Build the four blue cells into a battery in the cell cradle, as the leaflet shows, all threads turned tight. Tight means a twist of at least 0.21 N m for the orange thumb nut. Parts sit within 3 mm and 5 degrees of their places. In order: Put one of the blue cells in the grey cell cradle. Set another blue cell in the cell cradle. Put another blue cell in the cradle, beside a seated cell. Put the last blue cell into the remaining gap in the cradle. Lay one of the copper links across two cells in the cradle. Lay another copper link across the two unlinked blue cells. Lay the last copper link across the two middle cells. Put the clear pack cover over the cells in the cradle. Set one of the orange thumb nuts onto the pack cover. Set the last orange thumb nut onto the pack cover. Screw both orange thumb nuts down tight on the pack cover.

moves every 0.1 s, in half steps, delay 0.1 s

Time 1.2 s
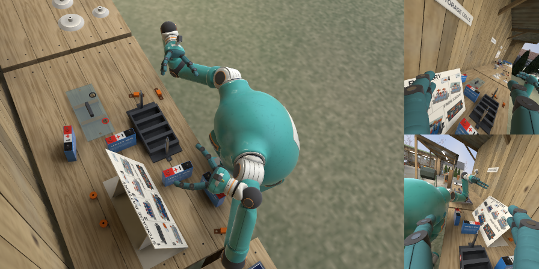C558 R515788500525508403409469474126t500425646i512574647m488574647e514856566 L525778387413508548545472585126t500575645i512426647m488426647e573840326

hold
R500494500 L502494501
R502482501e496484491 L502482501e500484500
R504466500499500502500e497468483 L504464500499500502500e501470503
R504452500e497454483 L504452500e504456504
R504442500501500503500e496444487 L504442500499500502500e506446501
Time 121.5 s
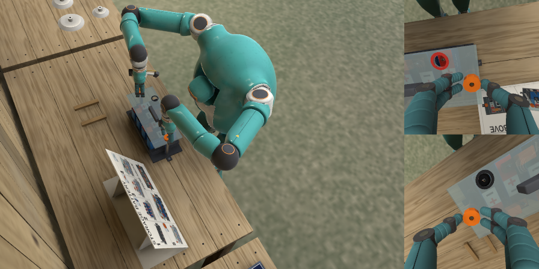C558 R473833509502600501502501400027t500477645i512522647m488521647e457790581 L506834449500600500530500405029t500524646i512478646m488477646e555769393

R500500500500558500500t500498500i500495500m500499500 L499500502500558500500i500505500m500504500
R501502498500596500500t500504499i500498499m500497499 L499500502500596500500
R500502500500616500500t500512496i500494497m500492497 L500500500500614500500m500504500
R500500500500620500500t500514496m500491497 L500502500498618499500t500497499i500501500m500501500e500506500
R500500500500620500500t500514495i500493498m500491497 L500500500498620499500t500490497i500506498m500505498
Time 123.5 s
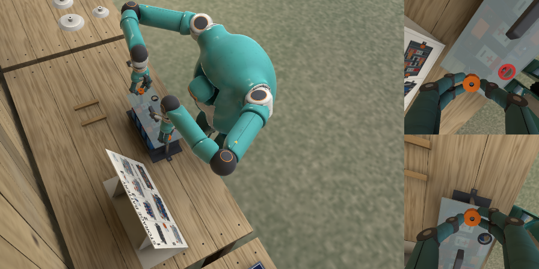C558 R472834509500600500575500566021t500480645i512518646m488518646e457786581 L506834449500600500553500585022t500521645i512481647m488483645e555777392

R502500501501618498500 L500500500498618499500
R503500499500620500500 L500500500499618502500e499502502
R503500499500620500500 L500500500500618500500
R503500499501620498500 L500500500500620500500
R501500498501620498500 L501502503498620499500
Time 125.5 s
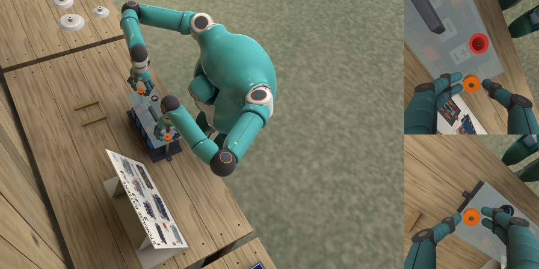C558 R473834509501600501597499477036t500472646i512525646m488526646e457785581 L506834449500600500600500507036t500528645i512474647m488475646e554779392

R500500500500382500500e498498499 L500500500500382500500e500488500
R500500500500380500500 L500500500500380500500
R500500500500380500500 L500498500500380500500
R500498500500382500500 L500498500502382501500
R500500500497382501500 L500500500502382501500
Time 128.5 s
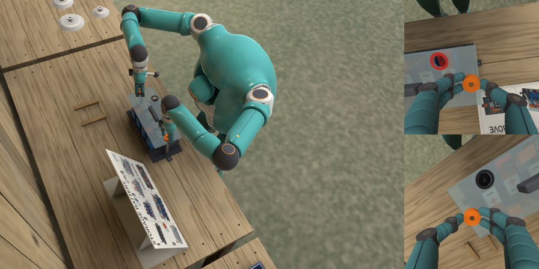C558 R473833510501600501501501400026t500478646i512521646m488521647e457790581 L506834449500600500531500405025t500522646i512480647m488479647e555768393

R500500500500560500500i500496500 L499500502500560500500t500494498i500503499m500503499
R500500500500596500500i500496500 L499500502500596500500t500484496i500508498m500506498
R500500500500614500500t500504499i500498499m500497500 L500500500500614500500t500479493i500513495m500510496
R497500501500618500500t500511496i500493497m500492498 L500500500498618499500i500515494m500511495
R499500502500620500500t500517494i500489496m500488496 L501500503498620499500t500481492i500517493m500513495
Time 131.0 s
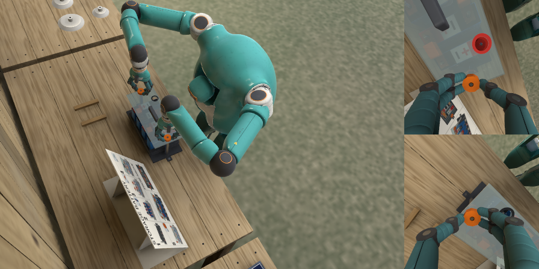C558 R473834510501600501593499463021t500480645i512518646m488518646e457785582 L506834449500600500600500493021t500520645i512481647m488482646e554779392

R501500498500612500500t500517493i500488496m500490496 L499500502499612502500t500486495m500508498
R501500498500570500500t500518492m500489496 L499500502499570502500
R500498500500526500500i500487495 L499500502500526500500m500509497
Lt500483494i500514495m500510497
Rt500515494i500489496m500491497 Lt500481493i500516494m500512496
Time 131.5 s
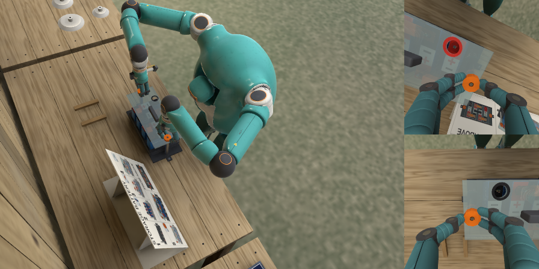C558 R473834510501600501552500415021t500480645i512518646m488519646e457784582 L506834449500600500576500435021t500520645i512481647m488482646e554780392

Rt500512496i500492497m500493498 L499500502500500500500t500481492
hold
R501498498500498500500t500506498i500495499m500496499 L499500502500496500500t500490496i500508497m500506498
R501500498500492500500t500501500i500499500m500499500 L499500502500492500500t500500501i500499500m500499500
R500500500500488500500t500499500i500501500m500501500 L499500502500486500500t500501500i500498500m500498500
R500500500500484500500t500498500i500503500m500503500 L500500500500482500500t500502500i500497500m500497500
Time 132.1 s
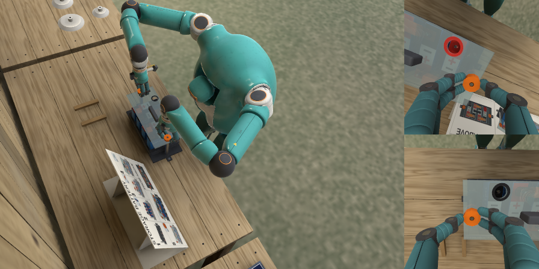C558 R473834510501600501556500417023t500478645i512519646m488519646e457784582 L506834449500600500578500437024t500522646i512481647m488482646e554780392

R500500500500460500500t500497500i500504500m500504500 L500500500500460500500t500503499i500496500m500496500
R500500500500420500500t500496500i500507500m500506500 L500500500502420501500t500505499i500494500m500494500
R500500500500392500500t500496500 L500500500502392501500t500505499m500494500e503488499
R500500500500384500500i500504500 L500500500500384500500t500503500
R500500500500382500500 L500500500500382500500t500501500
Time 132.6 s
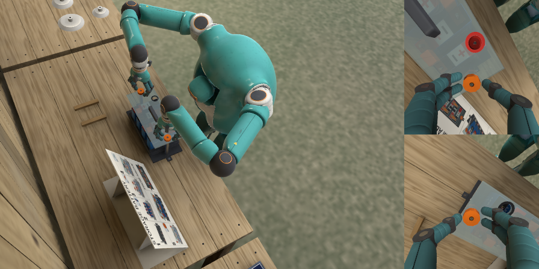C558 R473834509501600501594500466034t500473645i512526647m488525646e457785581 L506834449500600500600500496036t500528645i512475647m488475646e554779392

R500500500498382499500 L502500501502380501500
R500500500498382499500e501498503 L503500499502380501500t500499500
R500500500499380502500 L500498500500382500500
R500498500499380502500 L500498500500382500500
R500500500500382500500 L500500500502382501500e502488501
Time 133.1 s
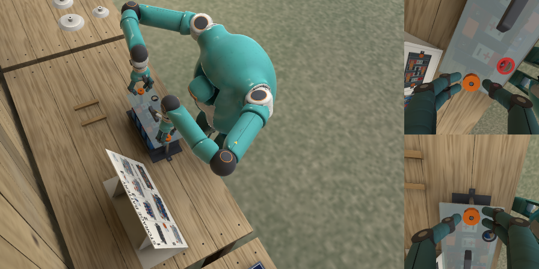C558 R473834509500600501573499568036t500473645i512526647m488526646e457785581 L506834449500600500550500587037t500528645i512474647m488474646e554777392

R500500500500382500500 L500500500502382501500
R500500500500382500500 L500500500500382500500
R500500500500382500500 L500500500500382500500
R499500502498382499500 L500500500502382501500
R500500500498380499500 L500500500502382501500e502488501
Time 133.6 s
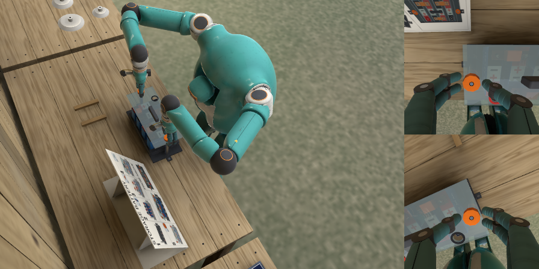C558 R473834509500600501474499596036t500473645i512526647m488526646e457787581 L506834449500600500446500584037t500528645i512474647m488474646e554775392

R500500500499382502500 L500500500501382498500
R500498500499382502500 L500498500500380500500
R500500500500382500500 L500500500500382500500
R500500500500382500500 L500500500502382501500
R500500500500380500500 L500500500502382501500e502488501
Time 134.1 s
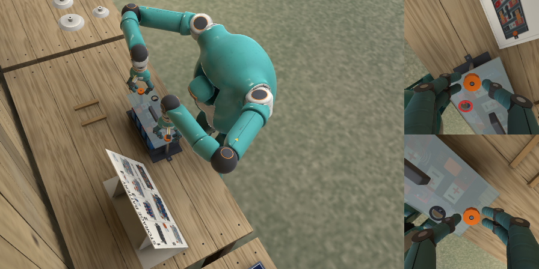C558 R473834510501600500402501521036t500473645i512526647m488526646e457788581 L506834449500600500400500491037t500528645i512474647m488474646e555773392

R500500500498382499500 L500500500500382500500
R500500500498382499500 L500498500500382500500
R500498500500382500500e500496500 L500500500502382501500
R500500500499382502500 L500500500502382501500
R500500500499380502500 L500500500501382498500
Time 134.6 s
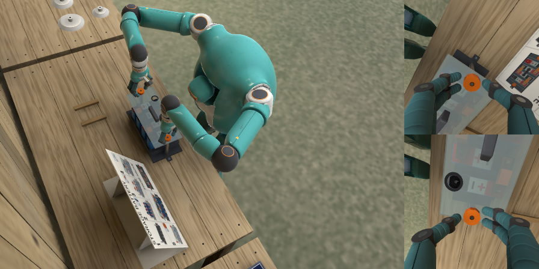C558 R473833509501600500436501423036t500473645i512526647m488526646e457789581 L506834449500600500462500408037t500528645i512474647m488474646e555771392

R500500500500380500500 L500500500501382498500e499488502
R500500500500408500500 L500500500500408500500
R500500500500454500500 L500500500500452500500
hold
hold
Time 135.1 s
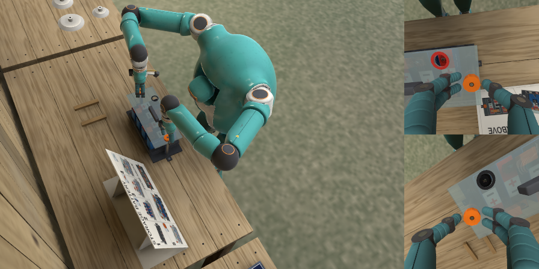C558 R473833510501600500506500400036t500473645i512526647m488526646e457790581 L506834449500600500535500406037t500528645i512474647m488474646e555769393

hold
R500500500500504500500t500508500i500492500m500493500 L500500500500506500500t500493501i500509500m500508501
R500500500500510500500t500502500i500498500m500499500 L500500500500510500500t500499500i500502500m500501500
R500500500500516500500t500509498i500494499m500494499 L500500500499516502500t500492498i500507498m500506499
R500500500500524500500t500505500i500495500m500496500 L500500500499524502500t500499500i500506500m500505500
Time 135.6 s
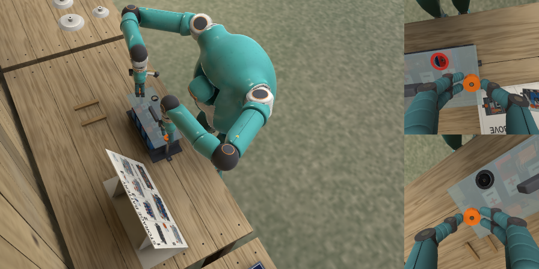C558 R473833510501600500501500400029t500477645i512523647m488523646e457790581 L506834449500600500531500405030t500525646i512478647m488477647e555769393

R500500500500558500500 L500500500500558500500t500501500i500505500m500504500
R500500500500596500500t500498501m500502501 L500500500500596500500i500500501m500504501
R500500500500614500500t500505498i500497499m500498499 L500500500500614500500t500496499i500502499m500502499
R500500500500620500500t500513495i500492497m500492497 L501500498498618499500t500488496i500508497m500507497e500504500
R498500499500620500500t500515494i500491496m500490497 L498500499498618499500t500481493i500513495m500513495
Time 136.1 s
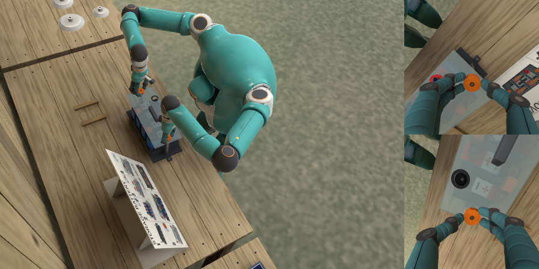C558 R473833509501600500434501425024t500479646i512519647m488521646e457789581 L506834449500600500459500409025t500524645i512482646m488482647e555771392

R498500499500620500500t500512496i500493497m500493498 L499500502498620499500t500484495i500511496m500511496
R498500499501618498500t500513495i500492497m500493498 L499500502500620500500i500511496m500512496
R497500501501618498500t500515495i500490497m500492498 L499500502500618500500t500483494i500512496m500513496
R497500501500618500500t500517493i500489496m500490497e499490502 L499500502500618500500t500482493i500513495m500514495
R499500502502618501500t500519492i500487495m500489496 L501500503500618500500e500502500
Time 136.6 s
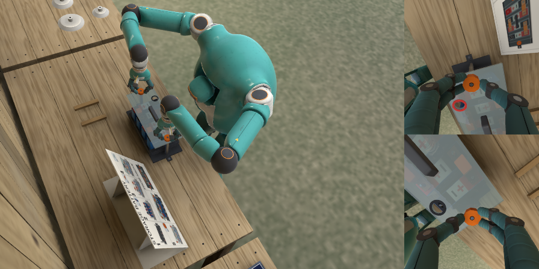C558 R473834509501600500403501524021t500480645i512518646m488519646e457789581 L506834448500600500400500494022t500522645i512483646m488482646e555773392

R499500502502618501500 L502500501498618499500
R499500502500620500500 L502500501498618499500
R499500502500620500500i500488496 L502500501500620500500
R499500502501620498500 L502500501500620500500
R499498502501618498500 L502500501500620500500
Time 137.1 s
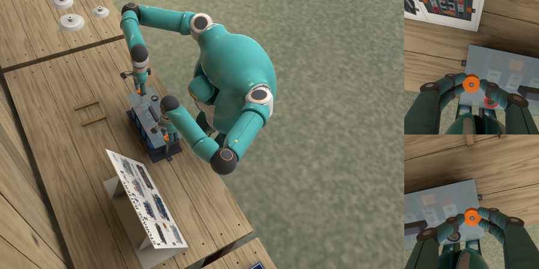C558 R473834509500600500477500597021t500480645i512518646m488519645e457787581 L506834449500600500449500586022t500522645i512483646m488482646e555775392

R501500503502618501500 L502500501498618499500e498502499
R501500503502618501500 L502500501497618501500
R501498503501618498500 L502500501500618500500
R501498503501620498500e501488503 L502500501500618500500
R502500501502620501500 L503500499500618500500
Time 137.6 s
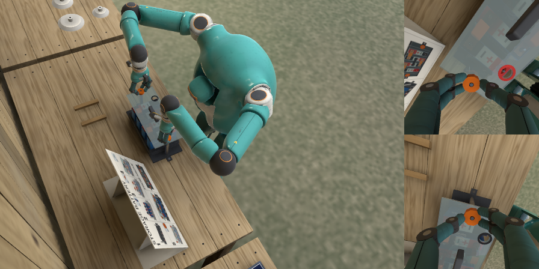C558 R472834509501600501575499566021t500480645i512518646m488519645e457787581 L506834449500600500552500585022t500522645i512483646m488482646e554777392

R502500501502618501500 L503500499498618499500t500485495i500511497m500512496
R502500501500618500500 L501500498498620499500t500487496i500509497m500510497
R502500501500618500500t500516493i500489496m500491497 L501500498500620500500t500485495i500511496m500512496e501500498
R502498501500618500500t500517493i500488496m500490497 L500500500500618500500t500488496i500509497m500510497
R503498499501620498500 L500500500499618502500
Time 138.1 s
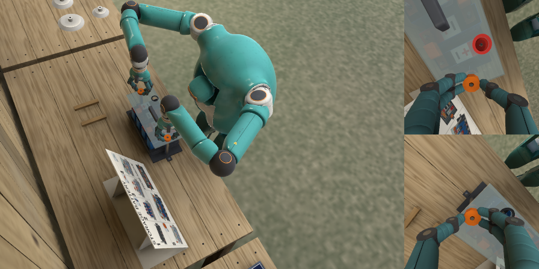C558 R472834510500600501593500464021t500480645i512518646m488519645e457785581 L506834449500600500600500493022t500522645i512483646m488482646e554779392

R503500499501612498500t500518493m500489497 L500500500499610502500
R501500498500570500500 L500500500500570500500
L500500500500528500500
hold
R501498498500500500500
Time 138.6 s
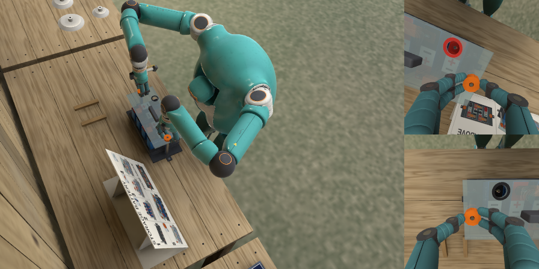C558 R473834510501600501553500415021t500480645i512518646m488519646e457784582 L506834449500600500575500434022t500522645i512483646m488482646e554780391

hold
hold
R501500498500494500500t500514495i500490497m500492498 L500500500500494500500t500491497i500507498m500507498
R501500498500488500500t500505498i500497499m500497499 L500500500500490500500t500497499i500502499m500503499
R501500498500484500500t500499500i500501500m500501500 L498500499500486500500t500501500i500499500m500499500
R501500498500476500500t500498500i500502500m500502500 L498500499500476500500t500502500i500498500m500498500
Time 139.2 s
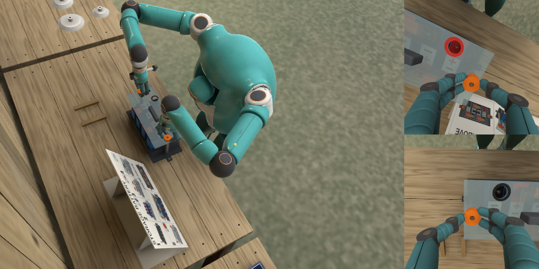C558 R473834510501600501557500418022t500479645i512519646m488519646e457784582 L506834449500600500579500438023t500523645i512483646m488481647e554780391

R500500500498440499500t500497500i500503500m500504500 L500500500500440500500t500503500i500496500m500497500
R500500500498404499500t500497500i500505500m500505500 L500500500500404500500t500504500i500495500m500496500e502490501
R500500500500386500500t500495500i500505500m500506500 L500500500502386501500t500504500i500493500m500494500
R500500500499382502500t500495500i500505500m500504500 L500500500502382501500t500502500
R500502500499380502500t500497500 L501502498501382498500m500497500
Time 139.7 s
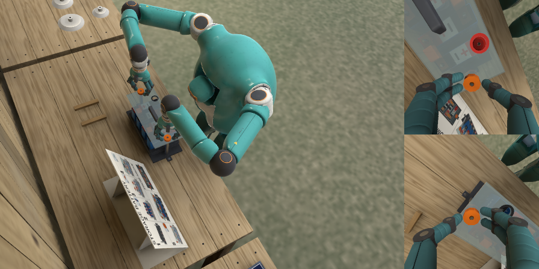C558 R473834510501600501597499476033t500474645i512524646m488525646e457785581 L506834449499600500600501507034t500527645i512476646m488476647e554779392

R498500499500380500500t500499500e500498500 L500500500500382500500
R498498499500382500500 L500498500500380500500
R500498500500382500500 L500500500502382501500e503488499
R502502501500380500500 L500500500502382501500
R500502500498380499500 L500500500500382500500
